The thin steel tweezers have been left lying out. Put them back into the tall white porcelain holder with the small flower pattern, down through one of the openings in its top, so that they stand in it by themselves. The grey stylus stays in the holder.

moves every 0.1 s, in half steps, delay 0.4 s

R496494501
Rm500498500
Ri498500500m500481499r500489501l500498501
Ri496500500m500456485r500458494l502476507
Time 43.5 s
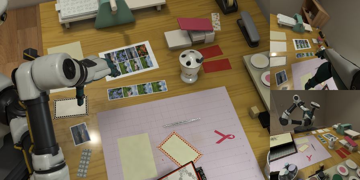C556 R453695385500600500557500582096t515488623i521606624m504606625r487607622l472604602e432704310

Ri495500500m502446462r502437467l506446496
Rm502461457r503452448l507440467
Ri498500500m502484471l504464455
Rl501491467
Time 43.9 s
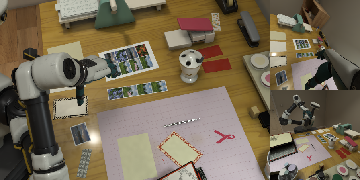C556 R453695385500600500557500582096t515488623i520606624m504592625r487598623l472602604e431704310

Rm500499494l500501488
Rm500500495r500500495l501500495
R494488497l501501496e514502503
R493470496501500499500r500500498l501500498e521490502
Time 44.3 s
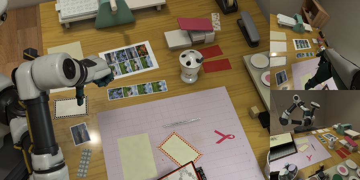C556 R453695385500600500557500582071t515488623i515605624m506543580r490540572l478537569e431704310

R492452494r500500499l500501499e531474501
R492442497501500499500e530458499
R494444503e530452502
R498454507e567476524
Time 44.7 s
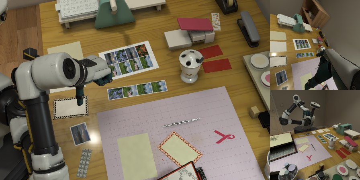C556 R453694385500600500557500582072t515488623i515606624m506543574r490540566l479539560e431704310

R500470508497500500500e627518572
R501488510e610532571
Re550518541
hold
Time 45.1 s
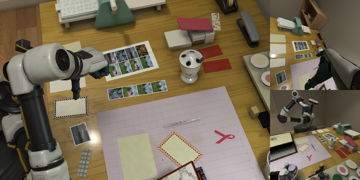C556 R452684384500600501557499582072t515488623i515606624m506543574r490540566l479539560e434695309

R493492498500500500500
hold
hold
hold
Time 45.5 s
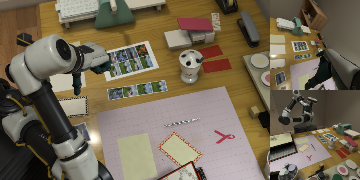C556 R453683386500600500557500582072t515488623i515606624m506543574r490540566l479539560e451698318

R499494501500504503500
R503494503498510507500
R506498506500516511500
R508500509500520514500
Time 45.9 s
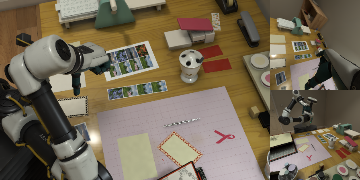C556 R453683385500600500557500582072t515488623i515606624m506543574r490540566l479539560e451698319

R514502512497526517500
R521504513497532520500e494482497
R522506512497538523500e499482501
R528510515497544523500e505486509
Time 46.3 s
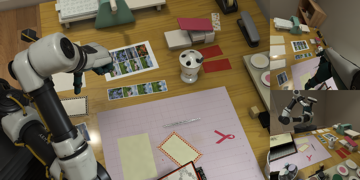C556 R454683386494600500563504578072t515488623i515606624m506543574r490540566l479539560e450697318

R534514515494550523500e497478503
R536516515492554524500e497474506
R539518515491558522500
R542524515490560521500
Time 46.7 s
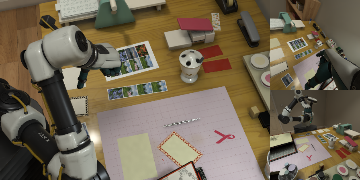C556 R459686388480598501577516562072t515488623i515606624m506543574r490540566l479539560e449694318

R546528514488564517500
R549532511487566515500
R551534509486568511500
R551536507483568508500
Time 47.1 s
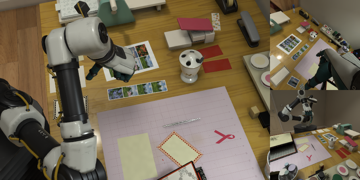C556 R466690391465593506590532528072t515488623i515606624m506543574r490540566l479539560e448688318

R552538502482568504500
R551538498480566500500
R548540495479564495500
R548540492479562493500
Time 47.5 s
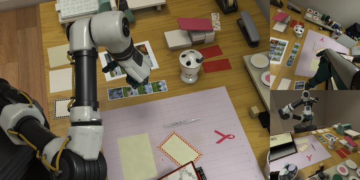C556 R477698393460590515589543483072t515488623i515606624m506543574r490540566l479539560e448681321

R545538492479558490500
R543536490478554488500
R538532488478550485500
R534530487479544484500
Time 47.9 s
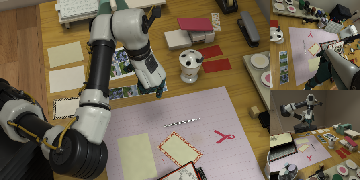C556 R487707393467593519571537440072t515488623i515606624m506543574r490540566l479539560e449674327

R531526486481540483500
R527524488482534484500
R523518489485530484500
R517516492488524487500
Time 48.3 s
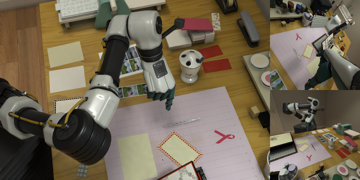C556 R497715391481597514546522414072t515488623i515606624m506543574r490540566l479539560e452668334

R514512492489518488500
R510508493490514490500
R506504494493510493500
hold
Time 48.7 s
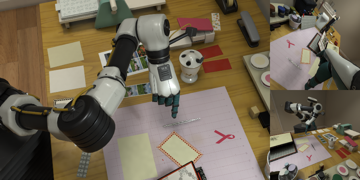C556 R503720388494600506527507404072t515488623i515606624m506543574r490540566l479539560e454666341

hold
hold
hold
hold
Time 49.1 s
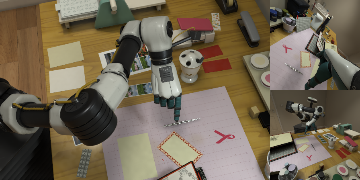C556 R506722387500600500518500402072t515488623i515606624m506543574r490540566l479539560e455664344

R497494500
R496494499
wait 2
R497496500
hold
R497498500t500505501i500495501
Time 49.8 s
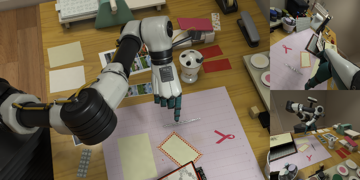C556 R506722387500600500518500402072t515488623i515606624m506543574r490540566l479539560e455664344

R497512500t500512502i500489502
R497530500t500514501i500486501
R500552500t500511498i500487494
R500568500t500509492i500489489
R497580500t500512484i500489483
R497584500t501510485i501490488
